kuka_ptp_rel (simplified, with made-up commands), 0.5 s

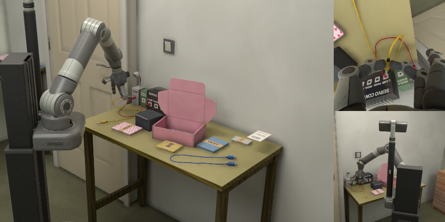R joints -50 37 23 93 -42 49 -33, 339 592 113, 18 18 -97, -31 94 12, 8, tips 0 -20 158, 30 100 173, 0 11 160, -30 100 174. Torso joints 709. Camera 407 -1860 987, 7 93 -37, 100 -7 2

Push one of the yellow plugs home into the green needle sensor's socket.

PTP_REL {A1 8.51, A2 14.12, A3 9.46, A4 -15.50, A5 -1.33, A6 3.79, A7 -40.15}
GRIP(0.0)
